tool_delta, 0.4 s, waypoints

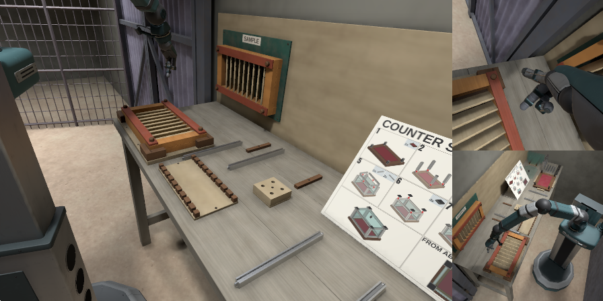R -246 268 1132, -12 96 -24, 44 27 86, 0, tips 52 87 90, 15 58 127, 6 44 74. Base. Camera 482, 2 49 87, 100 -3 0

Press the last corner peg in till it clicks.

R460450452531503507500t479458490i496495499m500500500 B500500500
